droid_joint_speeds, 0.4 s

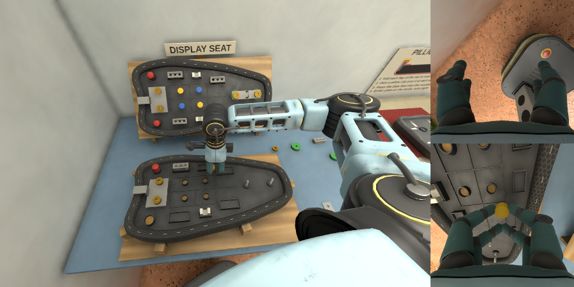R joints 71 56 -86 116 -105 84 -90, 410 -199 927, -1 0 -100, 87 -49 0, 16, tips 18 -16 129, 19 16 130, -19 5 127, -19 -5 127. L joints -21 28 -41 51 -163 18 -30, 64 318 485, 0 0 -100, 48 -88 0, 112, tips 19 66 131, 19 -66 131, -19 -66 131, -19 66 131. Torso joints 756. Base. Head -29 50. Camera 119 -37 1452, 56 -31 -77, -48 -88 0

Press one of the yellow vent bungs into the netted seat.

[0.02, -0.62, -0.04, -0.43, -0.04, 0.03, -0.29, 1.00, 0.000, -0.003, 0.002, 0.000, 0.000, 0.003, 0.000, 0.000, 0.003, 0.000, -0.003, 0.003, -0.01, 0.00, 0.01, 0.01, -0.01, 0.00, 0.01, 0.00, 0.000, 0.000, 0.000, 0.000, 0.000, 0.000, 0.000, 0.000, 0.000, 0.000, 0.000, 0.000, 0.000, 0.000, 0.000, 0.000, 0.00, 0.00]
